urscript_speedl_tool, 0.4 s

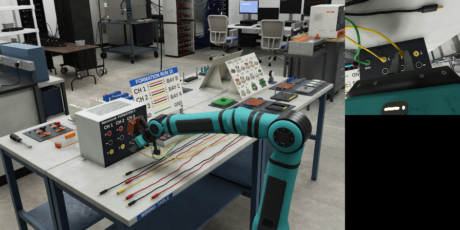R -213 703 1451, -61 67 43, -58 -1 -81, 10. Camera 795, -2 35 94, 100 5 0

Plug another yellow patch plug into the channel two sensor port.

speedl(in_tool([-0.048, -0.026, 0.087, 0.11, 0.00, 0.07]), a=5)
rq_move(255)
